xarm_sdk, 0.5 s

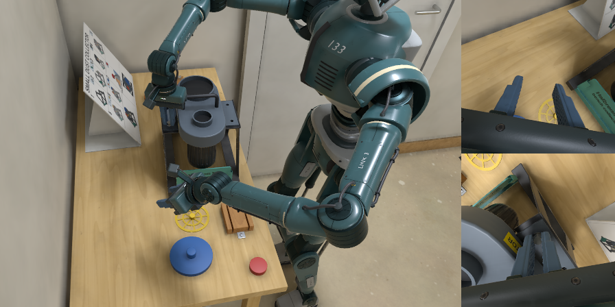R 514 -108 224, -5 -2 -100, 92 -39 -4, 12. L 550 153 186, 51 -51 -69, -71 -71 0, 45. Base. Camera 598 860 1084, -20 -67 -72, -97 22 6
right.set_servo_cartesian([514.0, -107.9, 224.4, -177.6, 2.1, 67.1])
right.set_gripper_position(93)
left.set_servo_cartesian([549.8, 152.8, 186.0, 179.8, -46.2, -44.8])
left.set_gripper_position(346)
base.move(0.0, 0.0, 0.0)

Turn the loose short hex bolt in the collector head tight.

right.set_servo_cartesian([514.4, -107.1, 224.4, -180.7, 2.7, 5.7])
right.set_gripper_position(63)
left.set_servo_cartesian([549.9, 153.0, 185.9, 179.8, -46.2, -44.8])
base.move(0.0, 0.1, 0.0)
